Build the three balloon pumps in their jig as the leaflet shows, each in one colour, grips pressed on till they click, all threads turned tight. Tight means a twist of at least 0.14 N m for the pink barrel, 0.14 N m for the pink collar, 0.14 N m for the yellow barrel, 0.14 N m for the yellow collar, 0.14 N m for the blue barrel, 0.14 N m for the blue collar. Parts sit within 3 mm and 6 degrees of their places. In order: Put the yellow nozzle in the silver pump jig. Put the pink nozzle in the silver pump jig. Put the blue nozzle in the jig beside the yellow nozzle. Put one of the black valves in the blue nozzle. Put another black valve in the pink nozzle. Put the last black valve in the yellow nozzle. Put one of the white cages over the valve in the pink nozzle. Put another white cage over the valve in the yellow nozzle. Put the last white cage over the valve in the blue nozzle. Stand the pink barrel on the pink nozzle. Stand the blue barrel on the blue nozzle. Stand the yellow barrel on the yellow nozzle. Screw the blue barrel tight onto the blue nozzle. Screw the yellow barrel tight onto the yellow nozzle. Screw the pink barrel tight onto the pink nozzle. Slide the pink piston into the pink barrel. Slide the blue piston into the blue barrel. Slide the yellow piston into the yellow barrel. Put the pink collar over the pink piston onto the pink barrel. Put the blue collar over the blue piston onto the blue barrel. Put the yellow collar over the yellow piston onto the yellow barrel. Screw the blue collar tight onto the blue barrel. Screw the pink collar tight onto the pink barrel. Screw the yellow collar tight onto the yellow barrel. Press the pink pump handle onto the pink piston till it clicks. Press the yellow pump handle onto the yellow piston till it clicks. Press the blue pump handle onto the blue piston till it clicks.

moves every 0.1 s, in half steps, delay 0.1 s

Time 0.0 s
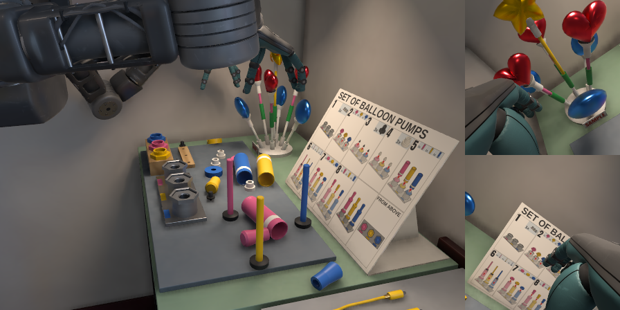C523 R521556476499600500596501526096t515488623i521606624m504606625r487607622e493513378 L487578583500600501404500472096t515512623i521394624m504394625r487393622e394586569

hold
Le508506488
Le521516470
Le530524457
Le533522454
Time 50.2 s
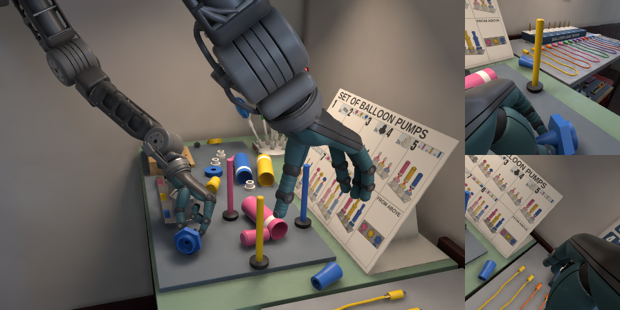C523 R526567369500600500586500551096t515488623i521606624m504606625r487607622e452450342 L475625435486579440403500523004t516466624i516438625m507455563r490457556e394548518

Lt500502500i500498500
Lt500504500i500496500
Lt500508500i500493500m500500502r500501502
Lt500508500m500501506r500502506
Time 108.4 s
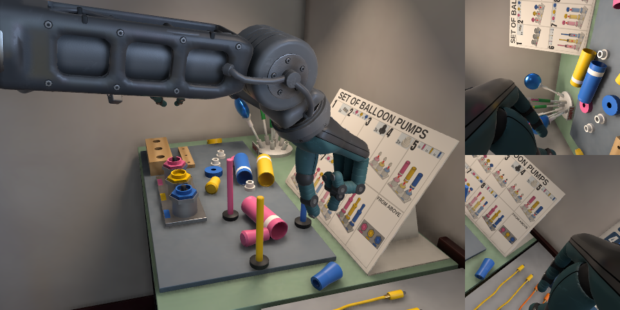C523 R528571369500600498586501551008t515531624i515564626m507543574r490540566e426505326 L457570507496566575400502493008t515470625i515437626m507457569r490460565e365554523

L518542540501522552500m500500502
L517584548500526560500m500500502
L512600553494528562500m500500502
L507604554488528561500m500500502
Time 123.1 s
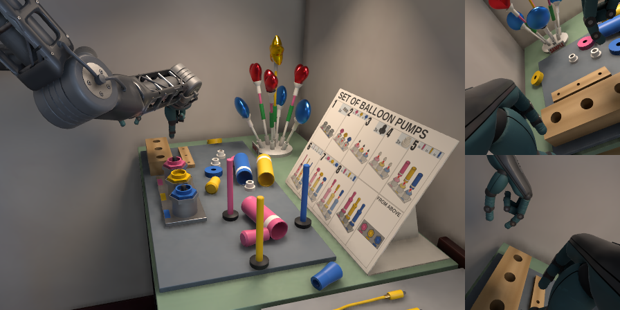C523 R453600529486597519484479596014t515526624i515568625m507543574r490540566e435542413 L416601558500600500410500457015t515474625i515433626m506456574r490460566e310536521

R459532567504484502500e511456583
R460544536502492501500e494472557
R466548510e490490529
R478538500e493496514
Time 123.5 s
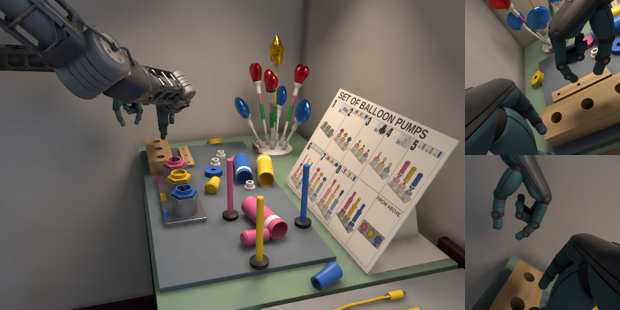C523 R444607542483597519475477594014t515526624i515568625m507543574r490540566e437534431 L416601558500600500410500457015t515474625i515433626m506456574r490460566e310536521

R491522496e496500503
R496508498e499500502
hold
hold
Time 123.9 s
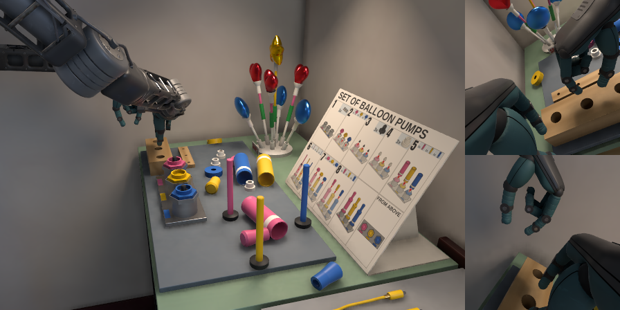C523 R442611541484597519475477594014t515526624i515568625m507543574r490540566e436533432 L416601558500600500410500457015t515474625i515433626m506456574r490460566e310536521

hold
R511480496e521494488
R524462492e542484478
R550460484496502503500e553470482
R561474479490508506500e547468490
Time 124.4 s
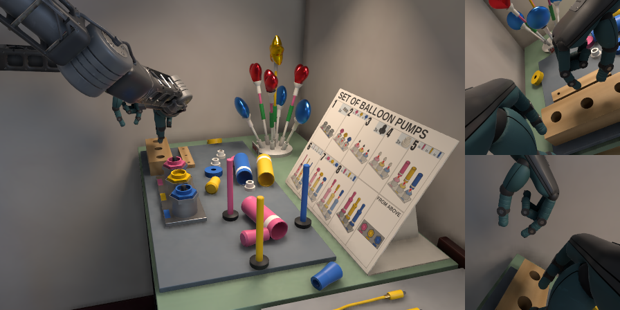C523 R444608541484597519475477594014t515526624i515568625m507543574r490540566e440532430 L416601558500600500410500457015t515474625i515433626m506456574r490460566e310536521

R535488484482518509500e535474492
R495498491476528513500e519484494
R476500499476534513500
R481498502480538510500
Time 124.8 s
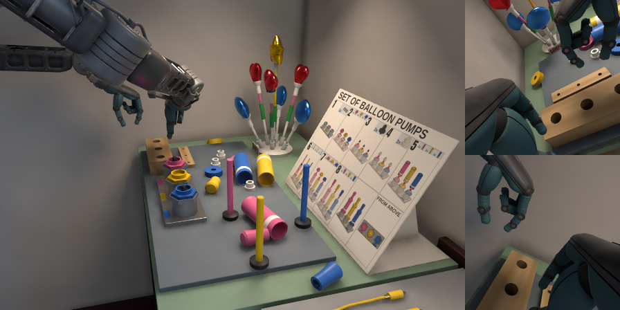C523 R450604537479597509490488599014t515526624i515568625m507543574r490540566e448526428 L416601558500600500410500457015t515474625i515433626m506456574r490460566e310536521

R490492506485542508500
R494488508488546507500e500504491
R497484512492546507500
R498486513497546507500
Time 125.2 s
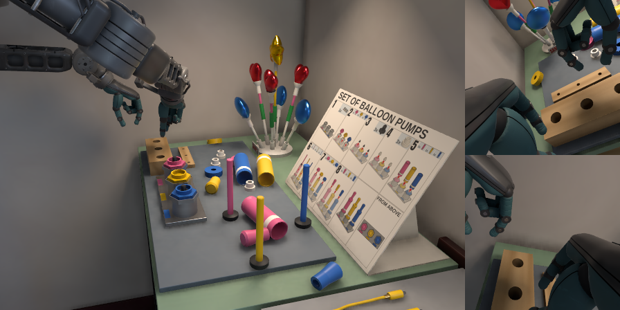C523 R448603538476597505516498599014t515526624i515568625m507543574r490540566e449525428 L416601558500600500410500457015t515474625i515433626m506456574r490460566e310536521

R495504515500536504500
R483526516501526503500
R476536517
R480534513
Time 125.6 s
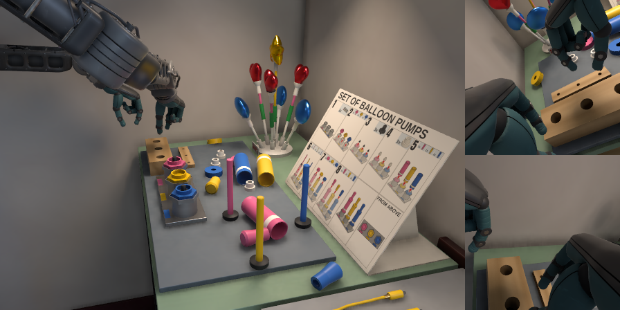C523 R446605541475596510542501591014t515526624i515568625m507543574r490540566e444530429 L416601558500600500410500457015t515474625i515433626m506456574r490460566e310536521

R490522506
hold
hold
R501500498500502500500
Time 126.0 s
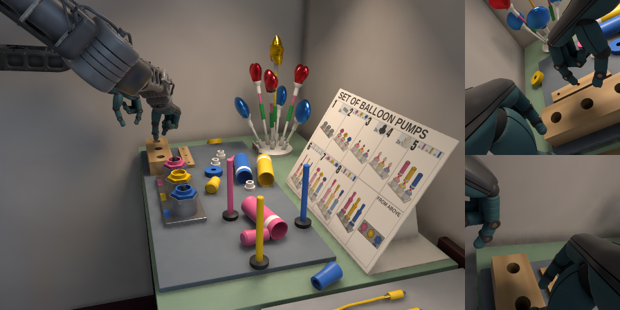C523 R444608542475596511542501591014t515526624i515568625m507543574r490540566e442530430 L416601558500600500410500457015t515474625i515433626m506456574r490460566e310536521

hold
hold
hold
R499474502
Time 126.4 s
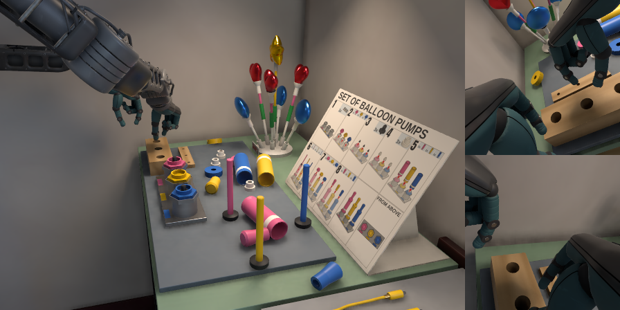C523 R444608542475596511543501590014t515526624i515568625m507543574r490540566e441531430 L416601558500600500410500457015t515474625i515433626m506456574r490460566e310536521

R499444502
R502412501e536478480
R503396499e543472481
R500378500499496497500e545464484
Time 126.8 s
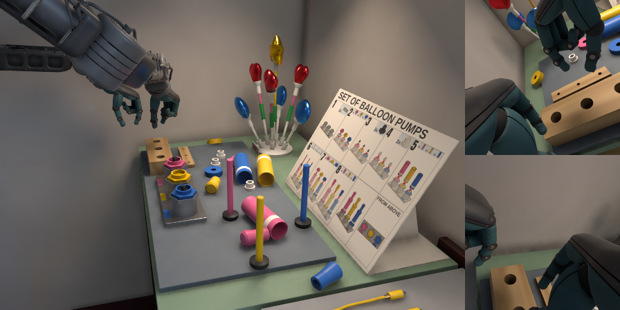C523 R444593543476596511543500590014t515526624i515568625m507543574r490540566e448527427 L416601558500600500410500457015t515474625i515433626m506456574r490460566e310536521

R498376499496492494500e544458492
R493388497493476483500
R491412496489462472500
R487450494491452464500
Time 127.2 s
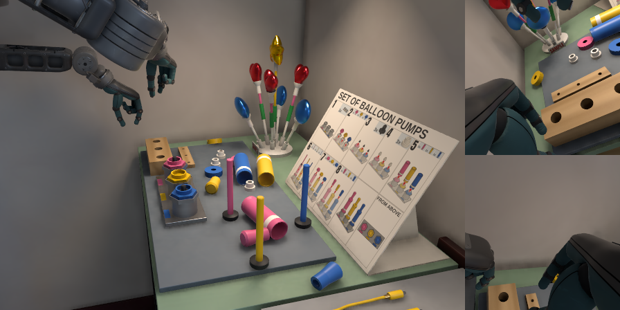C523 R444572542483598506533500595014t515526624i515568625m507543574r490540566e454521426 L416601558500600500410500457015t515474625i515433626m506456574r490460566e310536521

R486480493492450461500
R486498489495450460500
R486498489500448460500e511482501
R488500488504448460500e505502489
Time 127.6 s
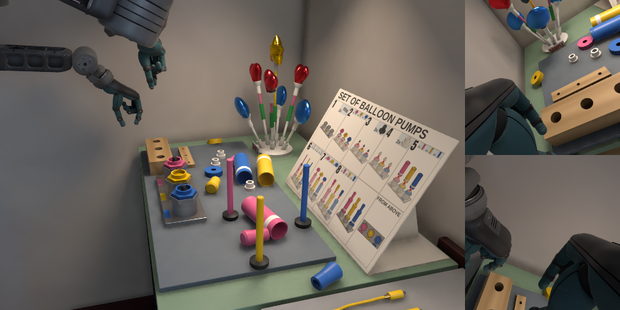C523 R442568540513599501493500600014t515526624i515568625m507543574r490540566e459511428 L416601558500600500410500457015t515474625i515433626m506456574r490460566e310536521

R489502486507450459500e497522479
R489502486510450461500e508506475
R487502485514448462500e519486474
R493504483517448464500e526478468
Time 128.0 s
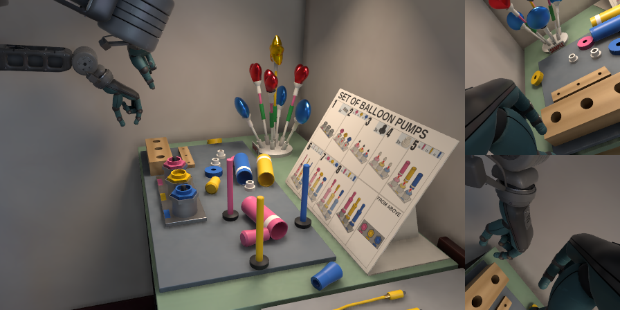C523 R441568538535593513463501593014t515526624i515568625m507543574r490540566e460513425 L416601558500600500410500457015t515474625i515433626m506456574r490460566e310536521

R491506482521450466500e524482465
R492506480525450468500e524484460
R494508481527448471500e522484460
R495528482528448474500
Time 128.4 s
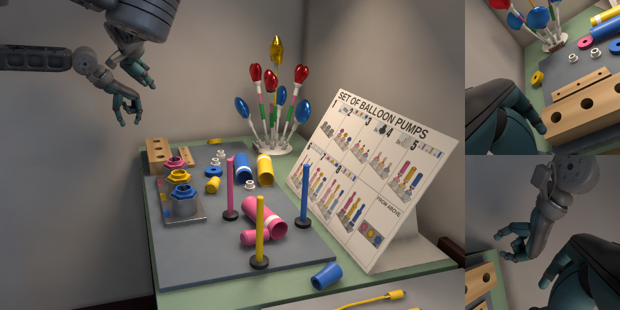C523 R440568536546578542432501574014t515526624i515568625m507543574r490540566e465509418 L416601558500600500410500457015t515474625i515433626m506456574r490460566e310536521

R496552485529452476500
R497590488523466485500
R499618493514480494500
R498626499505492498500
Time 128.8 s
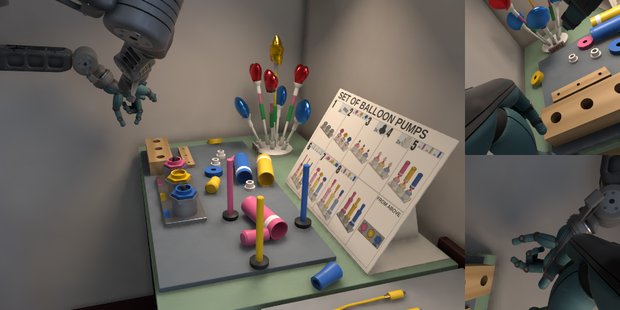C523 R439580534540562567414501551014t515526624i515568625m507543574r490540566e466511412 L416601558500600500410500457015t515474625i515433626m506456574r490460566e310536521

R501614503
R505596509500500500500
R510580516
R512558521
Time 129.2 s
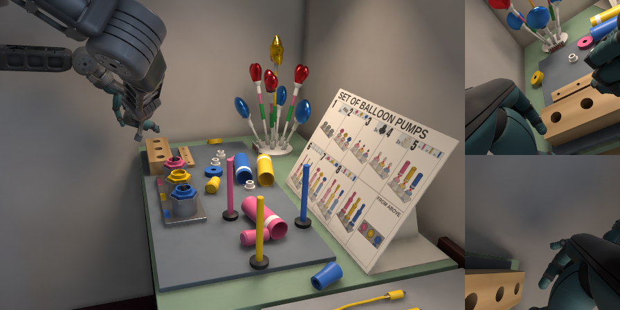C523 R439603535539561569413500549014t515526624i515568625m507543574r490540566e457522416 L416601558500600500410500457015t515474625i515433626m506456574r490460566e310536521

R509542518
R505520512
hold
R500500500
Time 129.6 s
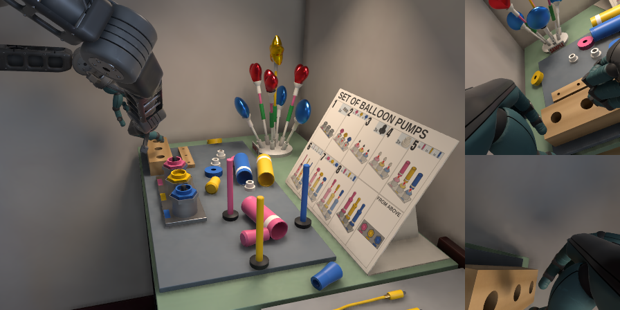C523 R441610538539561569413500549014t515526624i515568625m507543574r490540566e452525423 L416601558500600500410500457015t515474625i515433626m506456574r490460566e310536521

hold
hold
R509480491 Lt500502500i499498500
R522462477
R547458449497504501500
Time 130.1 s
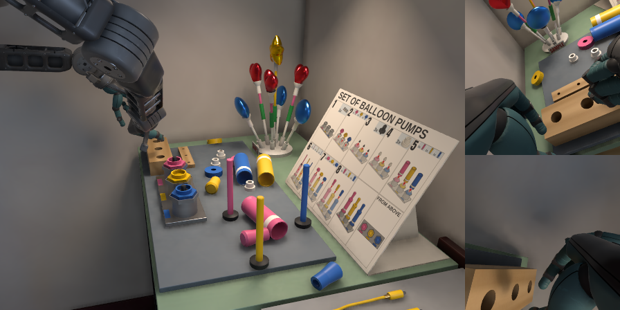C523 R442607537539561569413500549014t515526624i515568625m507543574r490540566e453525422 L416601559500600500410500457016t515475625i515432626m506456574r490460566e310536521

R562468423495512502500 L504500495i500499500
R566474401490524506500 L519498478498510504500
R563474388488536510500 L541496458494522508500
R560474385488544512500 L566492438489536513500
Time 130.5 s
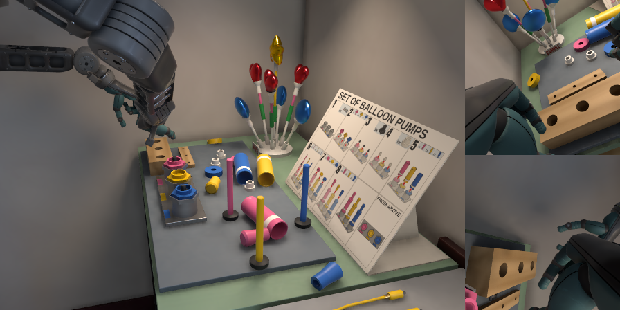C523 R454601520545565561419501559014t515526624i515568625m507543574r490540566e461520406 L419601555499600499408498461017t515476625i515431626m506456574r490460566e310536522

R559476384487546514500 L582490422488546516500
R559476384486546515500 L594486408488552521500
R563476384488546516500 L601486402487556523500
R563476384489544517500 L603486399489558523500
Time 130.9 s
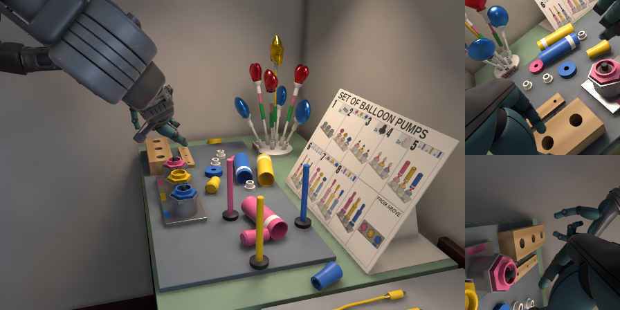C523 R466596495554575538442500581014t515526624i515568625m507543574r490540566e459522380 L435599539485599494402484492017t515476625i515431626m506456574r490460566e325543536

R561476383489544517500 L601488402491558522500
R560474385491546518500 L592494416493562519500
R561476383493546519500e476462417 L582502437491566514500
R561478383495546520500e478456422 L554516480487566505500e596494513
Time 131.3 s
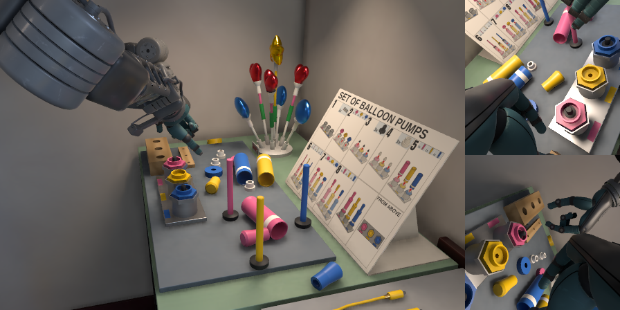C523 R478591470552584516471501596014t515526624i515568625m507543574r490540566e454518360 L453598522468595499411470534017t515476625i515431626m506456574r490460566e356550543

R563476384496546518500e477452429 L531528519482564496500
R561476383498546519500 L508542553476564490500
R561476383499544520500 L496544572469562490500
R564476382501544521500 L496544576469558491500
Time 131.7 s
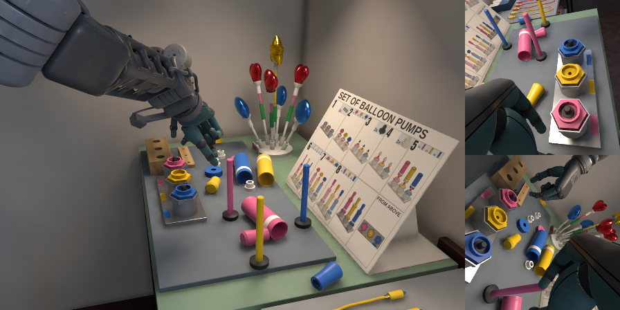C523 R490587445543590498502501600014t515526624i515568625m507543574r490540566e449508345 L459604527470595501435479573017t515476625i515431626m506456574r490460566e371547548

R565476380503546521500 L497542570470554494500
R565476380504546520500 L496544558475546497500
R568476379506546521500 L494544544480538499500
R565476380506544519500 L490544524489524499500
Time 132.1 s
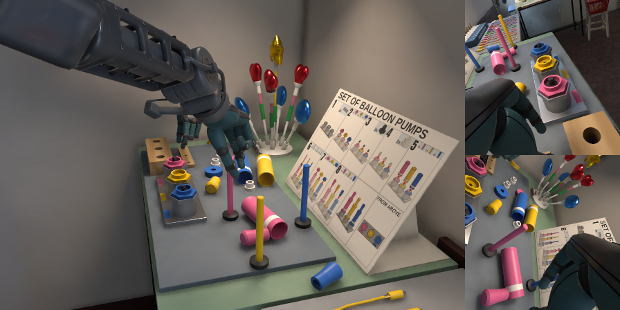C523 R504581418525596489537501593014t515526624i515568625m507543574r490540566e441495332 L458614541471595491467499594017t515476625i515431626m506456574r490460566e385542553

R564476378509544518500 L491540509
R564476378510546516500 L491526500
R564478378512546517500 L496510498502500501500
R560478385511542514500
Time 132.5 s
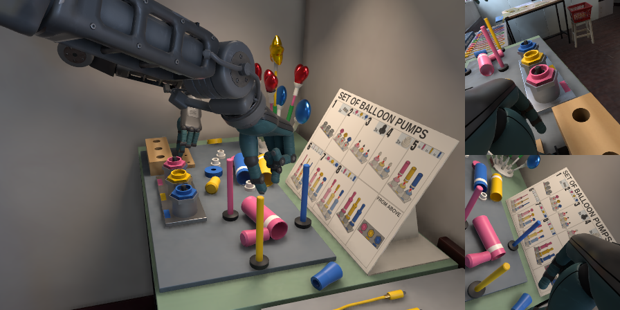C523 R514577396512599490562501579014t515526624i515568625m507543574r490540566e437489327 L456619542471595490471501596017t515476625i515431626m506456574r490460566e388541552

R556480394512540512500
R548482406510534512500
R540486422509530509500
R532488440506522505500 L499500502
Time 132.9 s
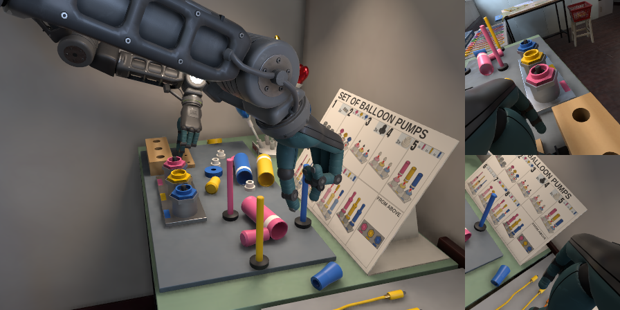C523 R525572375501600497580501560014t515526624i515568625m507543574r490540566e434486325 L456619542471595491471500596017t515476625i515431626m506456574r490460566e388541552

R522494455505516503500
R512496475504510502500
hold
hold
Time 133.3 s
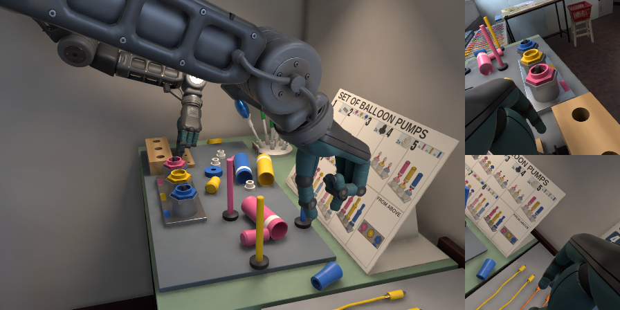C523 R528571368499600500586501551014t515526624i515568625m507543574r490540566e433485324 L456619542471595491471500596017t515476625i515431626m506456574r490460566e387541552

hold
L492514498
L482526496501498503500
L479534497
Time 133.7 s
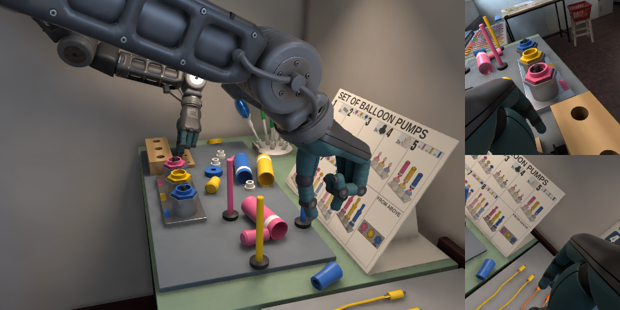C523 R528571368499600500586501551014t515526624i515568625m507543574r490540566e433485324 L455621542471595491471500596017t515476625i515431626m506456574r490460566e387541552

L487532498
L494528499
L496520498
L497512496
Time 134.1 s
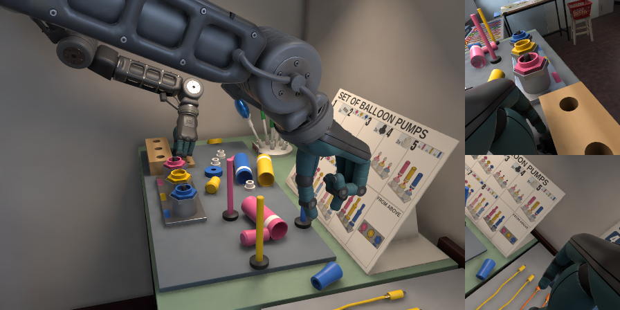C523 R528571368499600500586501551014t515526624i515568625m507543574r490540566e433485324 L452627541470595491470500595017t515476625i515431626m506456574r490460566e388542550

hold
hold
hold
Lt500493500i500506500
hold
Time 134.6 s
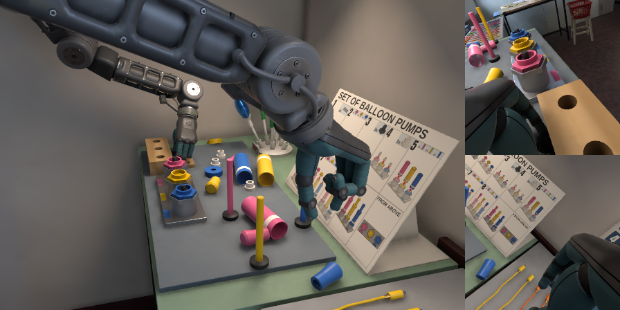C523 R528571368499600500586501551014t515526624i515568625m507543574r490540566e433485324 L452628541470595491470500596017t515476625i515431626m506456574r490460566e388542550

Lt500494500i500507500
Lt501494500i501507500
Lt500495500i501507500
Lt500494500i501507500
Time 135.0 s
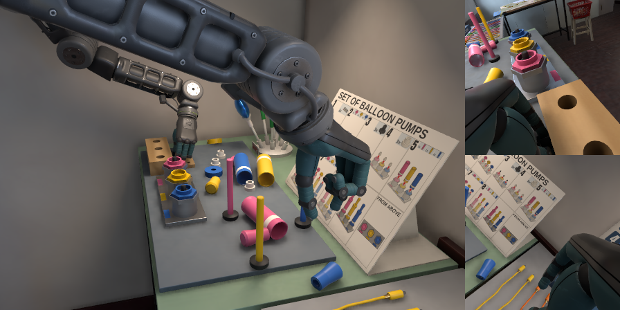C523 R528571368499600500586501551014t515526624i515568625m507543574r490540566e433485324 L452628541470595491470500596004t515467625i516440626m506456574r490460566e388542550

Li501507500
Lt501495498i501505498
Lt501491497i501509496m500500497r500500498
Lt501487495i502512494r500500497
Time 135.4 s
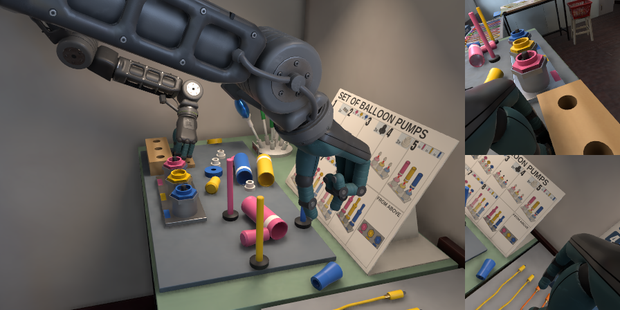C523 R528571368499600500586501551014t515526624i515568625m507543574r490540566e433485324 L452628541470595491470500596001t515466625i516443626m506456574r490460566e388542550

Lt501489496i502510496m500500497r500500497
Lt501493498i501506498m500500497r500500497
Lt500495499i500505499m500500497r500500497
Lt501495499m500500497r500500497
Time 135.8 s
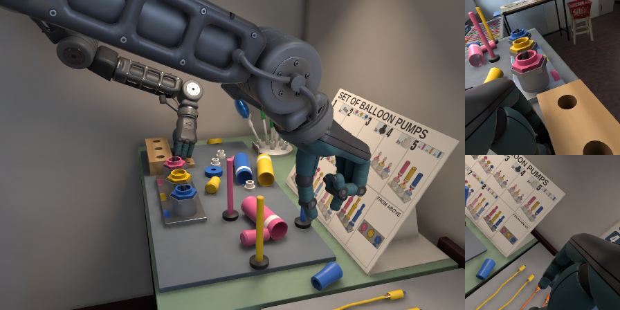C523 R528571368499600500586501551014t515526624i515568625m507543574r490540566e433485324 L452628541470595491470500596001t515465624i516443626m506456569r490460561e388542550

Lm500500497r500499498
L502496501t501494498
L505480503
L510458503
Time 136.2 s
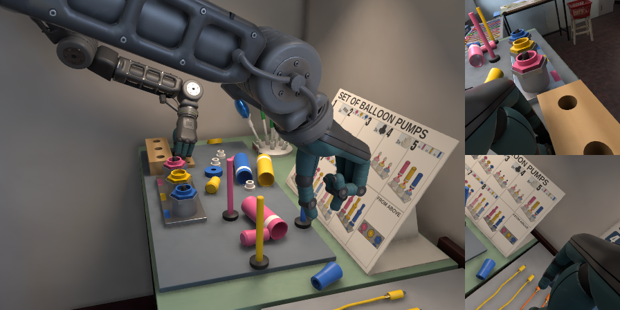C523 R528571368499600500586501551014t515526624i515568625m507543574r490540566e433485324 L453626541470595491470500596001t515465624i516443626m506456567r490459559e387542550

L513432504501492503500
L514418507499480506500
L505436507495460511500
L493466505490444515500t501493498i501507497
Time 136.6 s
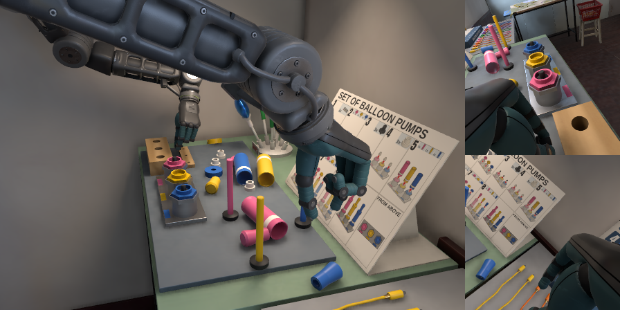C523 R528571368499600500586501551014t515526624i515568625m507543574r490540566e433485324 L456612542468594486458499591001t515465624i516443626m506456567r490459559e381542554

R498500499 L483490503487436518500t501492498i501508497m500500499r500499499
L480494504487434518500t501493498i501506498
L482494505486434515500t501492498i501507498
L480494504483434512500t501493498i501506498
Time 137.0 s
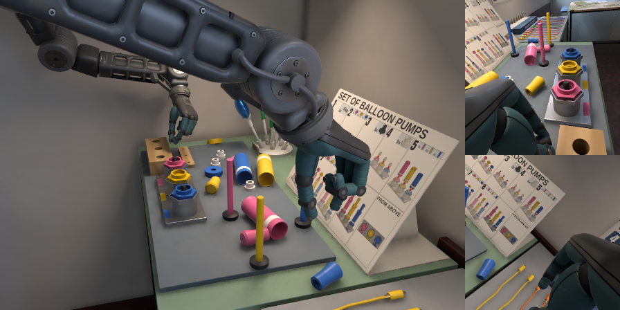C523 R528571368499600500586501551014t515526624i515568625m507543574r490540566e433485324 L452610542468589466426499567001t515465624i516443626m507456566r490458558e372545553

L480496504481434511500t501492498i501507498m500500499r500500499
L479496503480434508500t501491497i502509497m500499498
L479496503481434506500t501492498i501507498r500499498
L478494500480434504500t501491497i501509497
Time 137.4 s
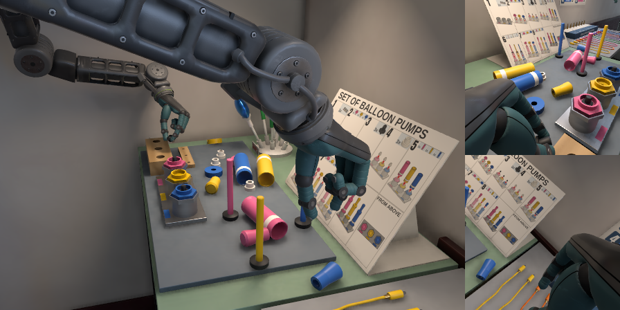C523 R528571368499600500586501551014t515526624i515568625m507543574r490540566e433485324 L449608542487580442402499521001t515465624i516443626m507455564r490458557e352548546

L478494500479434503500t501492498i501508498e423510429
L476496499479434501500t501491497i502509497
L476496499479434497500t501492498i501508497
L474496498480436495500t501491498i501509497e424488432
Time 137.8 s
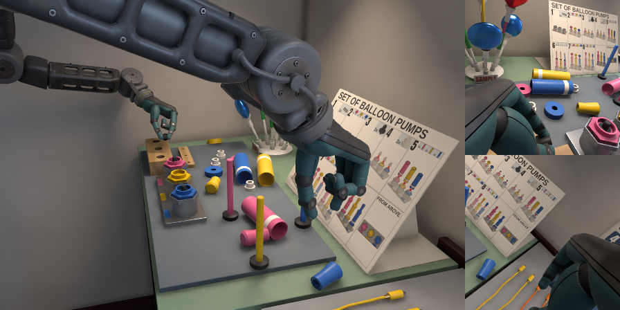C523 R528571368499600500586501551014t515526624i515568625m507543574r490540566e433485324 L445607541517571431403499475001t515465624i516443626m507455564r490457556e337549531

L477496498483438494500t501490497i501509497m500500499e422476460
L479496498486442493500t501488496i502510496e426470479
L481498498486448491500i502511496e442472483
L485504495489458490500e460480476
